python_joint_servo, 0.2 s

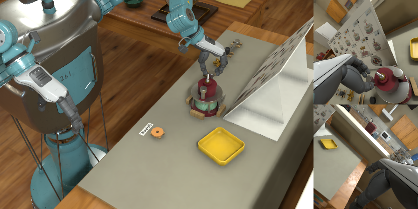R joints 141 69 -82 119 -85 98 -130, 433 -306 316, 0 0 -100, 100 0 0, 96, tips 15 -12 123, 21 106 124, 4 106 125. L joints 137 37 -124 109 77 -80 105, 560 237 139, 0 0 -100, -80 -60 0, 24, tips 14 -27 125, 24 -66 125, 7 -66 126. Torso joints 223. Base. Camera 993 -702 944, -42 60 -68, 83 55 -3
right.servo_j([2.458, 1.207, -1.438, 2.069, -1.478, 1.711, -2.272])
right.gripper.move(0.096)
right.move_thumb(0.015, -0.012, 0.123)
right.move_index(0.021, 0.106, 0.124)
right.move_middle(0.004, 0.106, 0.125)
left.servo_j([2.400, 0.653, -2.160, 1.901, 1.336, -1.395, 1.834])
left.gripper.move(0.024)
left.move_thumb(0.014, -0.027, 0.125)
left.move_index(0.024, -0.066, 0.125)
left.move_middle(0.007, -0.066, 0.126)
torso.move(0.223)
base.move(0.000, 0.000, 0.000)

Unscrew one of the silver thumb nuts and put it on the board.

right.servo_j([2.455, 1.208, -1.439, 2.071, -1.480, 1.710, -2.272])
left.servo_j([2.409, 0.816, -2.160, 1.977, 1.266, -1.151, 1.414])
